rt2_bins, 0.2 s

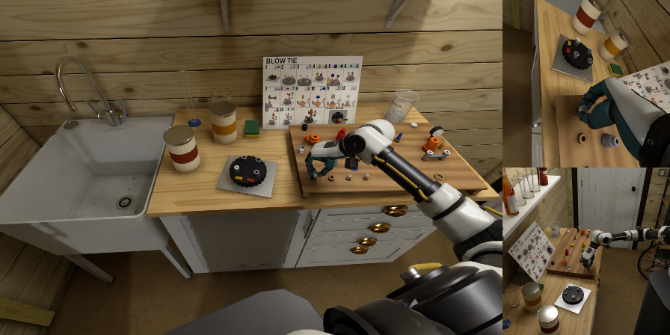R 432 -405 992, 0 0 -100, 82 58 0, 9, tips 16 35 124, 23 59 126, 7 58 125, -10 41 61, -21 40 55. Base. Head -21 48. Camera 64 -34 1548, 62 -24 -75, -36 -93 0

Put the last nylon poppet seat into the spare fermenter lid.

0 128 128 138 128 128 128 255 128 128 128 128 128 128 128 128 128 128 128 127 128 128 128 128 128 128 128 128
